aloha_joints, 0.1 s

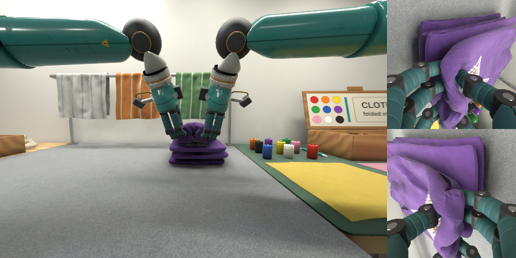R joints 115 56 -72 110 64 -77 -98, 593 -41 884, 54 16 -82, -84 1 -55, 8, tips 0 -12 144, 12 13 145, -12 12 146. L joints 108 57 -63 112 -118 75 77, 593 40 888, 54 -25 -80, 83 0 56, 5, tips 0 11 146, 12 -14 145, -12 -8 147. Torso joints 343. Base. Head 0 5. Camera 182 0 929, 100 0 -9, 0 -100 0
[1.883, 0.991, -1.105, 1.953, -2.058, 1.317, 1.347, 0.04, 0.000, 0.011, 0.146, 0.012, -0.014, 0.145, -0.012, -0.008, 0.147, 2.006, 0.970, -1.251, 1.927, 1.109, -1.337, -1.705, 0.06, 0.000, -0.012, 0.144, 0.012, 0.013, 0.145, -0.012, 0.012, 0.146, 0.343, 0.000, 0.000, 0.000, 0.000, 0.086]

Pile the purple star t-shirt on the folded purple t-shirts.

[1.897, 0.988, -1.123, 1.985, -2.115, 1.360, 1.391, 0.00, 0.000, -0.002, 0.140, 0.012, -0.007, 0.143, -0.012, 0.004, 0.142, 2.005, 0.988, -1.258, 1.969, 1.059, -1.348, -1.674, 0.00, 0.000, -0.003, 0.140, 0.012, 0.010, 0.144, -0.012, 0.004, 0.143, 0.343, 0.000, 0.000, 0.000, 0.002, 0.087]
